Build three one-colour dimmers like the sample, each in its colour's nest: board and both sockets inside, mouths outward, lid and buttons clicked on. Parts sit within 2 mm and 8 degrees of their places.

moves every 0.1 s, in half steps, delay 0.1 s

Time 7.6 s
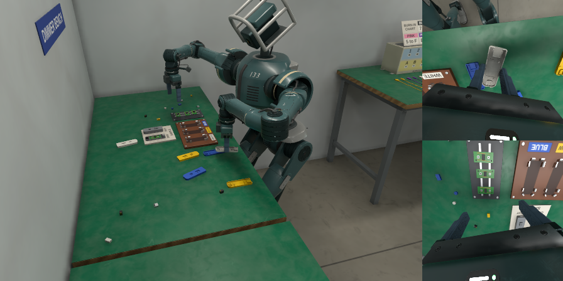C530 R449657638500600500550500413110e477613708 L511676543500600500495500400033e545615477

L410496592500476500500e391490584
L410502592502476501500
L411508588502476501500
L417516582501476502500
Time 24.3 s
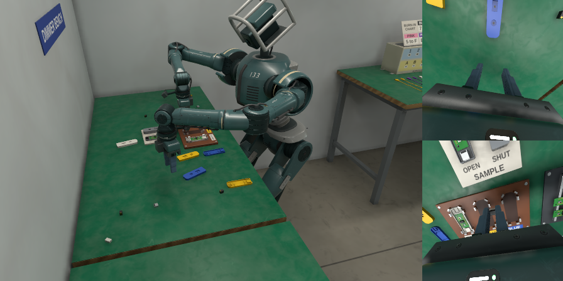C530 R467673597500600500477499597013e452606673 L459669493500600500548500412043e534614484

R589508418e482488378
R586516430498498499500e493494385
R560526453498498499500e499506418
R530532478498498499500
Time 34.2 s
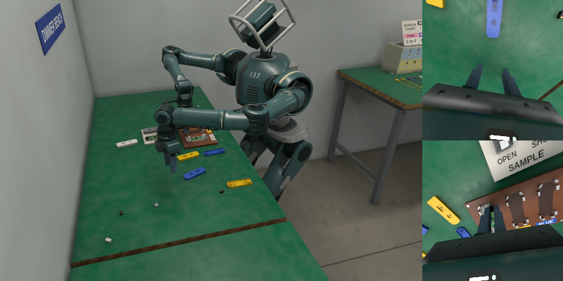C530 R470676577500600500482500598008e447605649 L459669493500600500548500412043e534614484

R510520488498484499500
R501506496498496499500
R500500500
hold
hold
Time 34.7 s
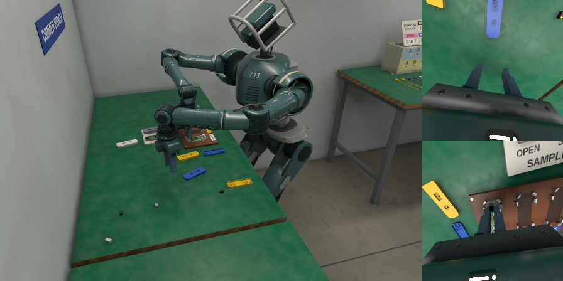C530 R472679574500600500471500596008e447607643 L459669493500600500548500412043e534614484

R499506502
R499514502
R500514500
R500512500
R500510500
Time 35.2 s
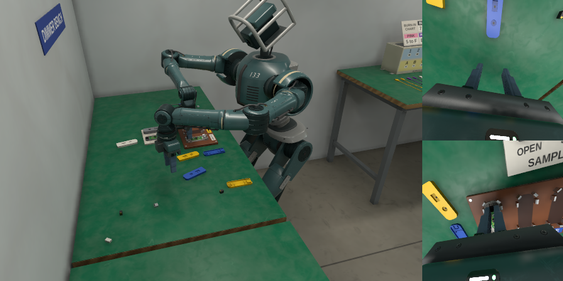C530 R472681574500600500471500596008e447608643 L459669493500600500548500412043e534614484

R500508500
R500506500
R500510500
hold
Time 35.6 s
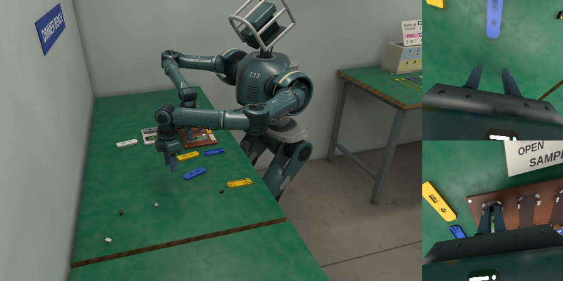C530 R472682574500600499471500596008e447609643 L459669493500600500548500412043e534614484

hold
R500504500
R500498500
R500496500
R500494500
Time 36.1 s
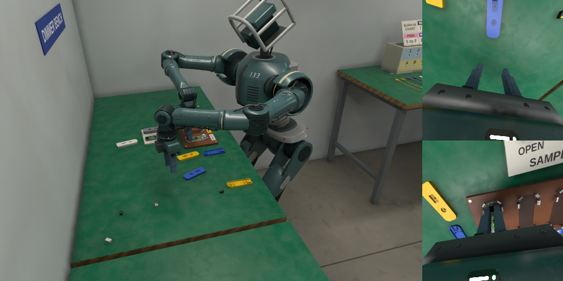C530 R472682574500600500471500596008e447609643 L459669493500600500548500412043e534614484

R500494500
hold
hold
hold
R500504500
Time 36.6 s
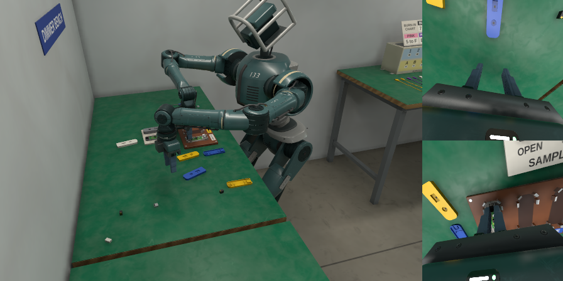C530 R472681574500600500471500596008e447608643 L459669493500600500548500412043e534614484

R500506500
R500508500
R500508500
R500506500
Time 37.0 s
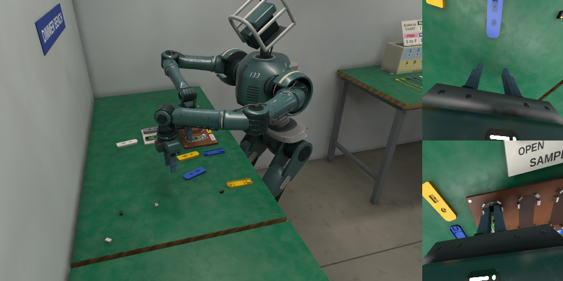C530 R472682574500600500471500596008e447609643 L459669493500600500548500412043e534614484

R501510502
hold
hold
R500510500502500499500
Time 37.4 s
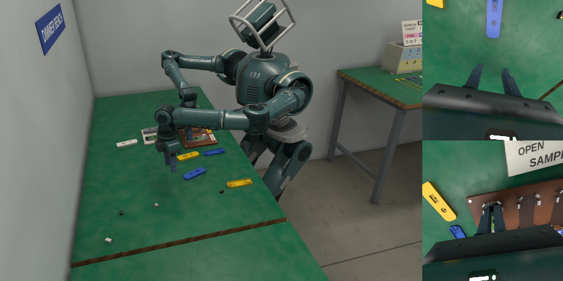C530 R472682574499600499471501596008e447609643 L460669493500600500548500412043e534614484

R501508502
R501506502
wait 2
R501504502
R502504501
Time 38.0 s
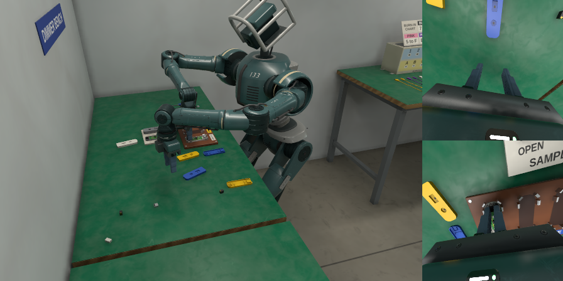C530 R472682574499600500471500596008e447609643 L459669493500600500548500412043e534614484

hold
R498504499
R498502499
R500504500
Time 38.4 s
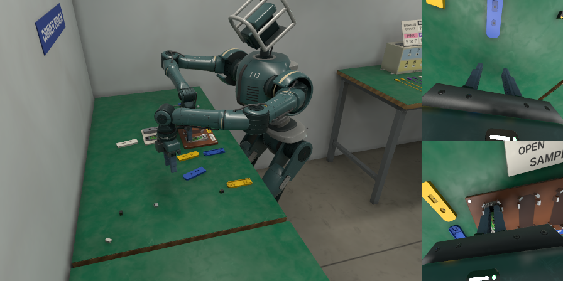C530 R472683574500600500471500596008e447609643 L459669493500600500548500412043e534614484

R502504501
hold
R502506501
R502506501501500498500
hold
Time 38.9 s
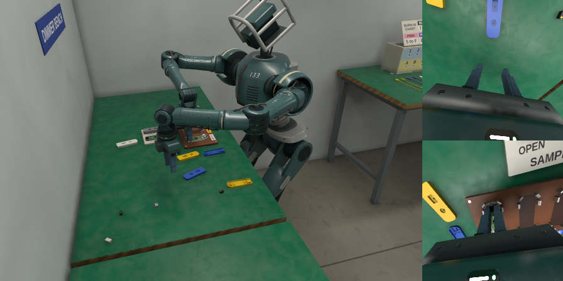C530 R472683574500600500471500596008e447609643 L459669493500600500548500412043e534614484

R499504502501498496500
hold
R501504502501500498500
R499504502501500498500
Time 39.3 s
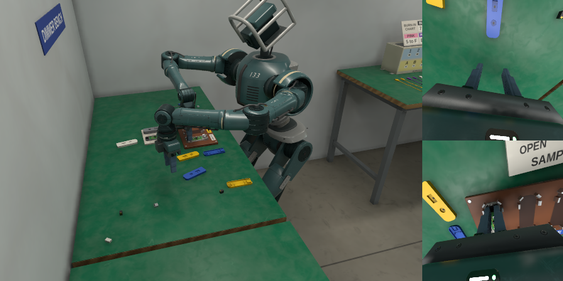C530 R472683574502600500471500596008e446610643 L459669493500600500548500412043e534614484

hold
R501504502
R503504503
R502504501
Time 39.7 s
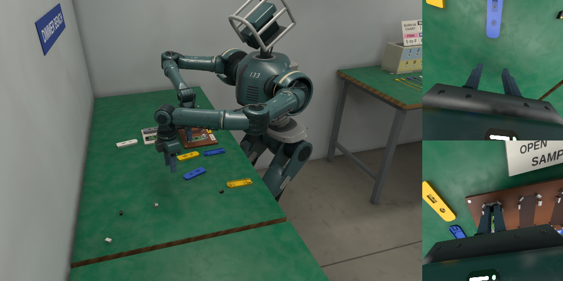C530 R472683574503600500471501596008e446610643 L459669493500600500548500412043e534614484

hold
R501504498
R500504500
hold
R498504501
hold
R499502504
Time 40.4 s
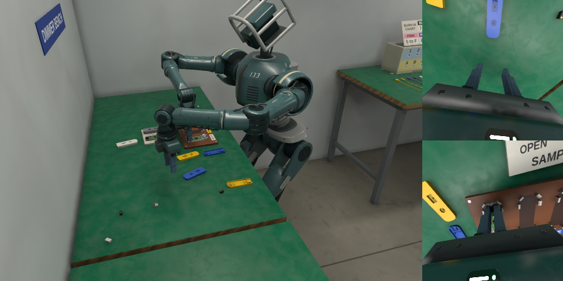C530 R472683574503600500471501596008e446610643 L459669493500600500548500412043e534614484

R501504504
R501504504
hold
R503504505
R505504504
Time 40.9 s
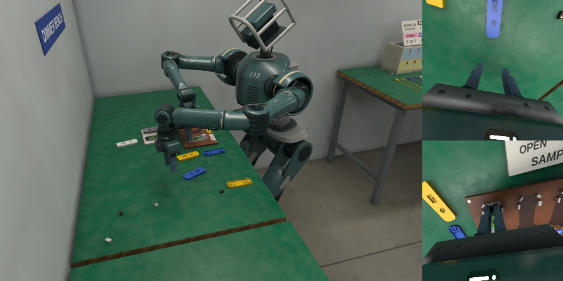C530 R472683574503600500471501596008e446610644 L459669493500600500548500412043e534614484

R506504502
hold
R508504500
R509504498
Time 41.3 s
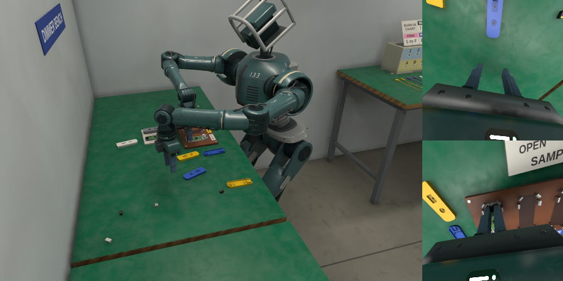C530 R472683574502600500471501596008e446610643 L459669493500600500548500412043e534614484

R507504496
R505504497
R503504497
R502504499
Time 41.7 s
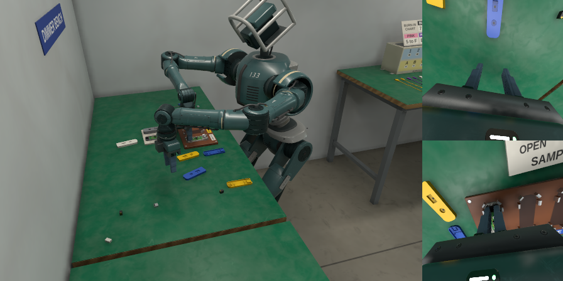C530 R472683574502600501471500596008e446610643 L459669494500600500548500412043e534614484

R500502500
hold
R498504501500500500500
hold
hold
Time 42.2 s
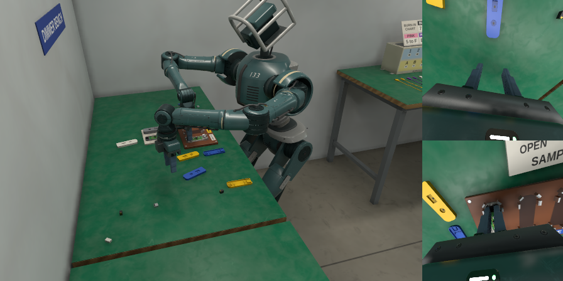C530 R472683574503600500471501596008e446610643 L460669493500600500548500412043e534614484

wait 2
R496504501
R494504500
R493504502
hold
R491504503
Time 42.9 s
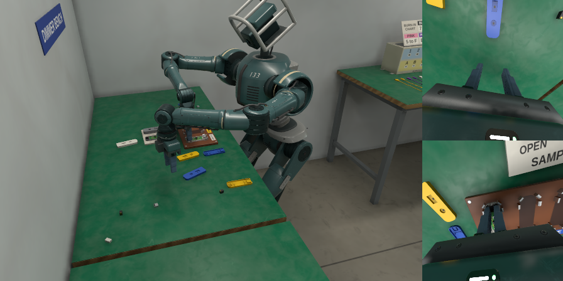C530 R472683574503600500471501596008e446610643 L460669493500600500548500412043e534614484

hold
R500500500500500500500
hold
hold
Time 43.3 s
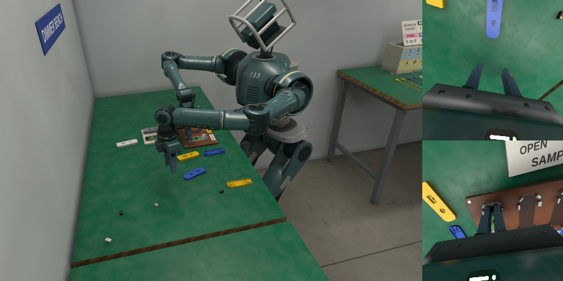C530 R472683574504600500471501596008e446610644 L460669493500600500548500412043e534614484

hold
hold
R498500499500500500510
R498500499500500500505
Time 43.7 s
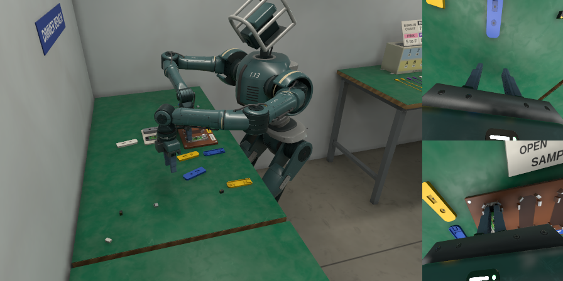C530 R472683574504600500471501596008e446610644 L459669493500600500548500412043e534614484

hold
hold
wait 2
R498482501
R487462500500500500540
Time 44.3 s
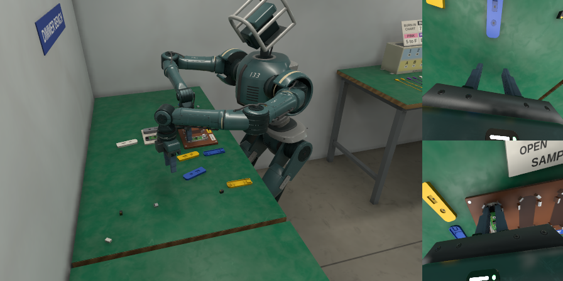C530 R472683574504600500471501596013e446610644 L459669493500600500548500412043e534614484

R446454499500498500540
R404464499502496501540
R377478499499494502533
R371492499499494502500
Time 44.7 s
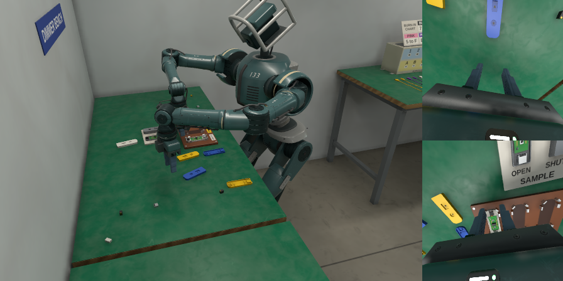C530 R460675574503600501470501595035e447607647 L459669493500600500548500412043e534614484

R367500498501492502500
R367502498501492502500
R369502498499492504500
R370502496499492504500
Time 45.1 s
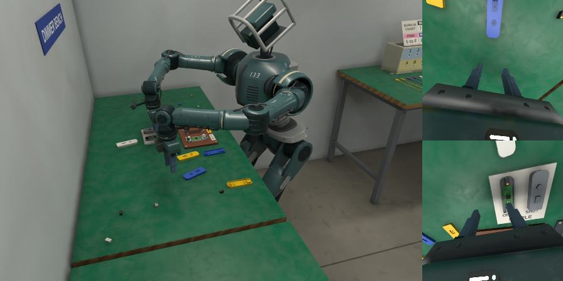C530 R431674573503600501464500593059e446610646 L459669493500600500548500412043e534614484

R378512497501494504500
R392524497501494504500
R421532497499494502500
R452538498499496502500
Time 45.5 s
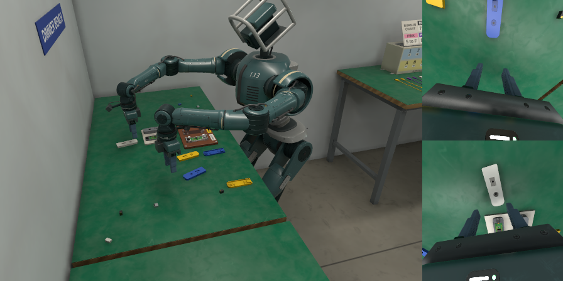C530 R405676573501600500460500592059e447614635 L459669493500600500548500412043e534614484

R478528498
R492512498
hold
hold
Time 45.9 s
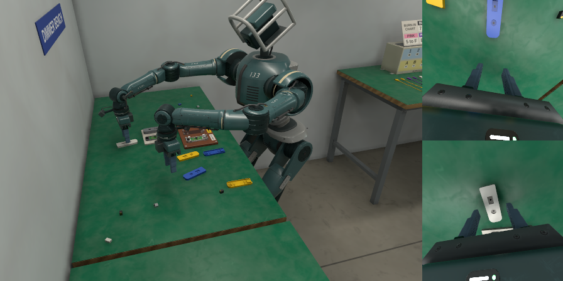C530 R398681573501600500458500591059e448618629 L459669493500600500548500412043e534614484

hold
R500510500499500502485
R499520498
R498526499
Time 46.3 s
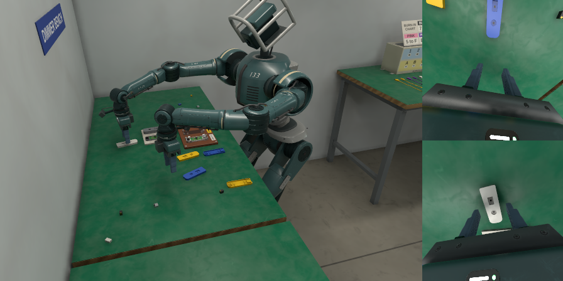C530 R398683573499600500458500591053e448618629 L459669493500600500548500412043e534614484

R500522500
R502516501
R501510498
hold
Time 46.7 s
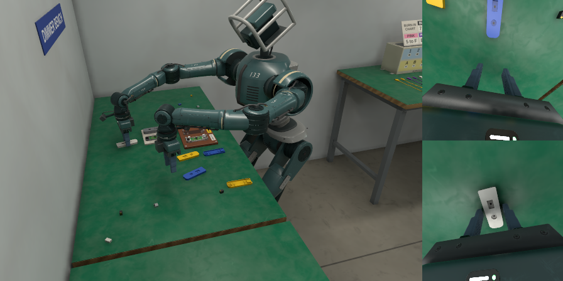C530 R398687573499600500458500591044e448621628 L459669493500600500548500412043e534614484

hold
R500500500500500500482
hold
hold
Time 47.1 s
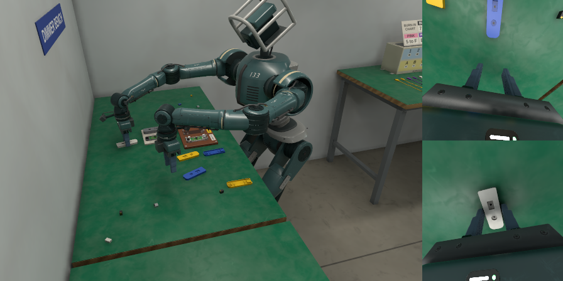C530 R398687573499600500458500591035e448621628 L459669493500600500548500412043e534614484

hold
hold
R502500501500500500491
hold
R500500500
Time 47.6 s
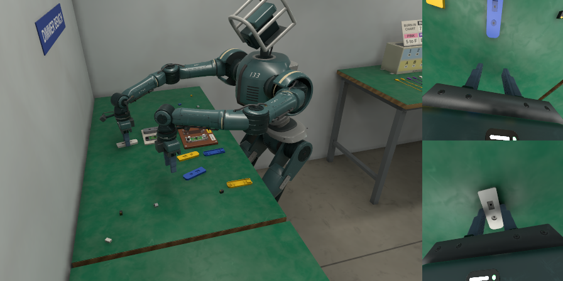C530 R398687573499600500458500591034e448621628 L459669493500600500548500412043e534614484

hold
R500498500
R502482501500496500500
R506464500500490500500
R527448502500470500500
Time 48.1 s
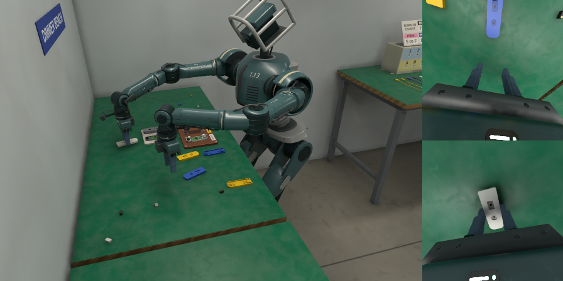C530 R398685573499600500456500590034e448620629 L459669493500600500548500412043e534614484

R549440502501448498500e493454544
R572450503501426498500e495460557
R587470503501410498500e496476555
R594486505501402498500
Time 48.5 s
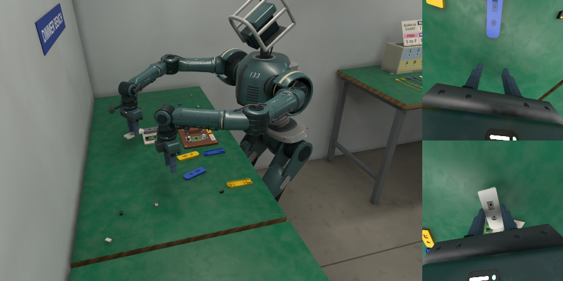C530 R411674573499600500421500561033e447612638 L459669493500600500548500412043e534614484

R594496505501404498500
R597500504501402498500
R598500502502402499500
R598500502502404499500
